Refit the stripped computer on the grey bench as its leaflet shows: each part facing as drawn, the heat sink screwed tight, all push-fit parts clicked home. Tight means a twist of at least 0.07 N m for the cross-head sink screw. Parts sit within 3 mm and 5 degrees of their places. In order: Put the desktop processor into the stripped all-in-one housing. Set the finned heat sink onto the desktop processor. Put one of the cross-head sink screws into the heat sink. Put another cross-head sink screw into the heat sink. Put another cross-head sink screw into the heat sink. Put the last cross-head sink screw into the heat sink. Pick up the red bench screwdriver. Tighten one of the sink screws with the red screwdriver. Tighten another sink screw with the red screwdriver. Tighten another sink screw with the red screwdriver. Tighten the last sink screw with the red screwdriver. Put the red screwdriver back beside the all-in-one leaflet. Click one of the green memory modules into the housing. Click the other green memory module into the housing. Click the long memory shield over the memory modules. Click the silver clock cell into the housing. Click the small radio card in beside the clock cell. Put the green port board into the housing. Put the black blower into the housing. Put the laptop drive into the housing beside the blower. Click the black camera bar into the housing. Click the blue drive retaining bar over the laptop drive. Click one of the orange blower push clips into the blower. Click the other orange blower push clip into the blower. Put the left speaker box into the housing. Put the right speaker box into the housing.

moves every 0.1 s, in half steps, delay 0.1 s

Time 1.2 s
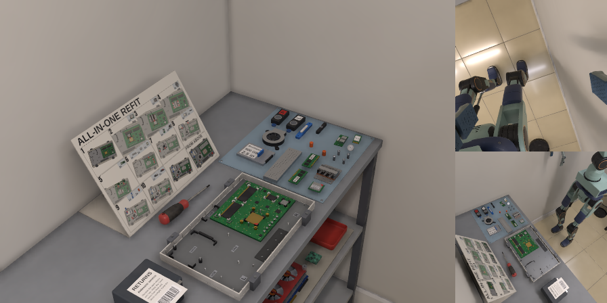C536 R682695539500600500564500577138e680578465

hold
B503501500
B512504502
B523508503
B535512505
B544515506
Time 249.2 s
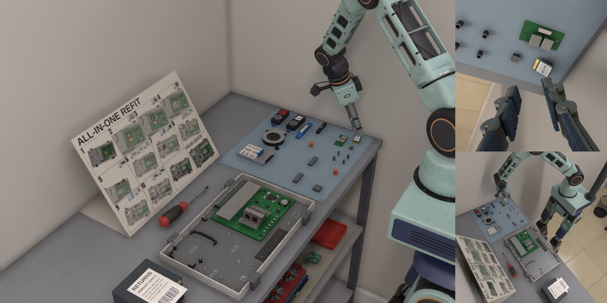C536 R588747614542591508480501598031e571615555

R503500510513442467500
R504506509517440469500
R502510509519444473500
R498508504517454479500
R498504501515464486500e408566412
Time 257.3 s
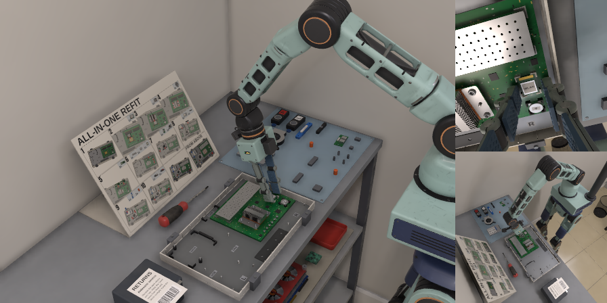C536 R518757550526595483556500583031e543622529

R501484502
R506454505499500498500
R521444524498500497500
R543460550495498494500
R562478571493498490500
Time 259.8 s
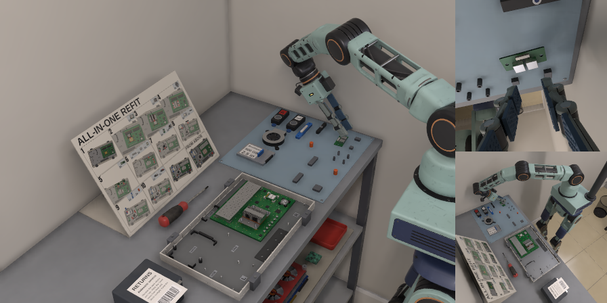C536 R579752620555577467550500586031e566655571

R500508500502500499515
R498522501
R497532502
R498532501
R499526498
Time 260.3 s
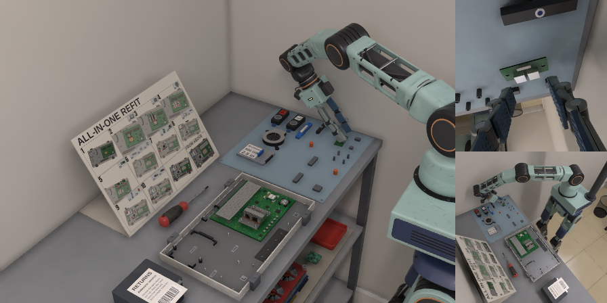C536 R579758620556576468550500586046e566660572

hold
hold
hold
R501500502500500500474
hold
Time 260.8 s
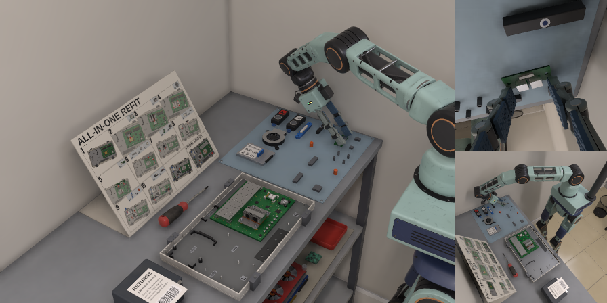C536 R579760620556577468550500586045e566661572

R500500500
hold
hold
hold
R499482498
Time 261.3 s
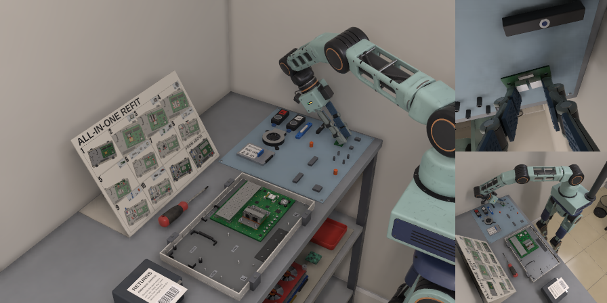C536 R579760620556577468550500586031e566662572

R498450497500502500500
R484436479500510500500
R463448448500522500500e480448477
R445472424499528498500
R436488413497530500500
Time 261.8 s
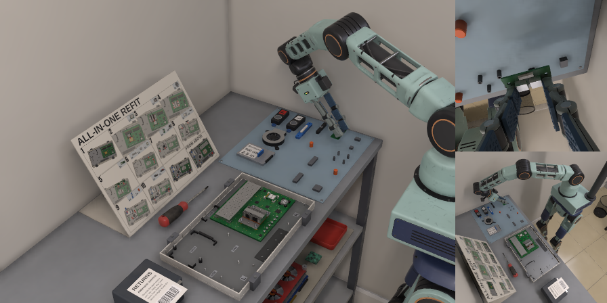C536 R572748610551577461562499579031e562649567

R434498410497532500500
R434500410498532501500
R434500410498530501500
R434500410500532500500
R432500411500532500500
